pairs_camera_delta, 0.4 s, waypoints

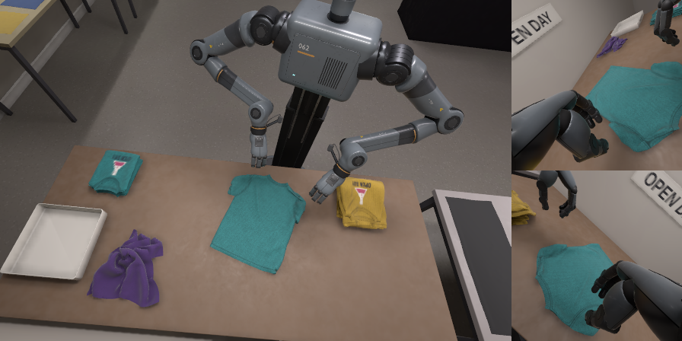R 19 -51 1056, -8 42 90, 3 91 -42, 32, tips 17 23 123, 26 71 124, 6 71 124, -15 71 121. L 257 89 999, -7 46 89, 70 -62 37, 30, tips 17 -24 123, 26 -70 125, 6 -70 125, -15 -70 121. Base. Camera 1085, 7 -49 -87

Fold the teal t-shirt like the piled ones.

R: position x=+89 y=+56 z=-70 rotation rx=+2.2 ry=-13.4 rz=-22.8 grip=+2 thumb thumb_x=+0 thumb_y=-1 thumb_z=+0 index index_x=+0 index_y=+1 index_z=+0 middle middle_x=+0 middle_y=+2 middle_z=+0 ring ring_x=+0 ring_y=+2 ring_z=+0 | L: position x=-35 y=+90 z=-94 rotation rx=-4.1 ry=+9.0 rz=+22.5 grip=-1 thumb thumb_x=+0 thumb_y=+0 thumb_z=+0 index index_x=+0 index_y=+0 index_z=+0 middle middle_x=+0 middle_y=+1 middle_z=+0 ring ring_x=+0 ring_y=+0 ring_z=+0 | base forward=+0 left=+0 turn_left=+0.0
